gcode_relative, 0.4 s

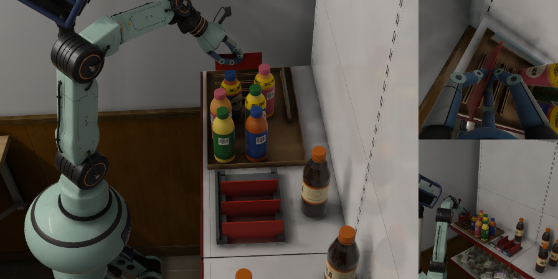R 447 265 100, 69 0 -72, -1 -100 0, 0, tips 0 -9 146, 5 4 146, -5 3 146. Base. Camera 393 -1190 1199, -3 71 -70, 100 -2 -6

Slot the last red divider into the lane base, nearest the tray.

G91 G1 X0.8 Y-46.6 Z71.7 A0.0 B0.0 C0.0 S30.0
